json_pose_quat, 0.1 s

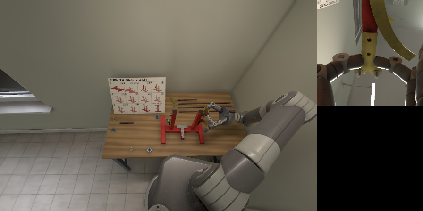R 479 -20 265, -17 97 18, -98 -17 0, 16, tips 0 -23 159, 30 102 174, 0 16 160, -30 100 175. Base. Camera 9 172 982, 54 12 -83, 22 -98 0
{"arm": {"position": [0.479, -0.020, 0.265], "rotation": [0.492, -0.491, 0.413, 0.588], "gripper": 0.016, "thumb": [0.000, -0.023, 0.159], "index": [0.030, 0.102, 0.174], "middle": [0.000, 0.016, 0.160], "ring": [-0.030, 0.100, 0.175]}, "base": [0.000, 0.000, 0.000]}

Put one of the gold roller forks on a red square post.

{"arm": {"position": [0.478, -0.015, 0.265], "gripper": 0.001, "thumb": [0.000, -0.013, 0.153], "index": [0.030, 0.108, 0.170], "middle": [0.000, 0.001, 0.152]}}
